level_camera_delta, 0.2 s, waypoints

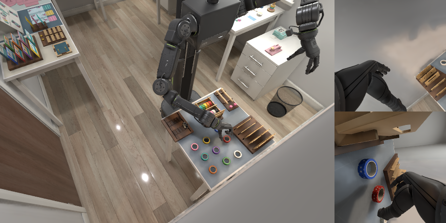R 355 946 435, 34 75 -56, 87 -2 50, 39, tips 13 4 104, 13 74 105, 5 36 62, -9 33 56, -18 33 50. L 586 549 599, 0 100 0, -53 0 85, 81, tips 13 10 103, 18 -89 104, 3 -90 105, -11 -90 102, -24 -88 86. Base. Camera 986, 1 84 54, 100 -1 0

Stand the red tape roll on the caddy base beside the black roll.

R504510499497499501500t500500500i500499500m500501500r500500500l501501499 L499500500500500500500 B500500500
